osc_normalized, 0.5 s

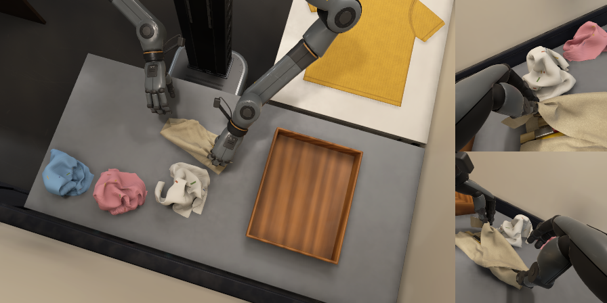R 365 50 119, 36 35 -87, 90 12 42, 58, tips 17 10 123, 27 84 125, 6 84 124, -16 83 121. L 481 236 73, 18 -30 -94, -98 -1 -18, 0, tips 16 -40 125, 24 -54 126, 6 -52 127, -13 -47 121. Base. Camera 670 349 1165, -19 -6 -98, -30 95 0

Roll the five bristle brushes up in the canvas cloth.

[-0.069, -0.116, 0.051, 0.004, -0.242, 0.065, -0.20, 0.000, 0.000, 0.000, 0.000, 0.000, 0.000, 0.000, 0.000, 0.000, 0.000, 0.000, 0.000, 0.000, -0.014, 0.129, 0.018, -0.061, 0.000, 1.00, 0.000, 0.000, 0.000, 0.000, 0.000, 0.000, 0.000, 0.000, 0.000, 0.000, 0.000, 0.000, 0.000, 0.000, 0.000]
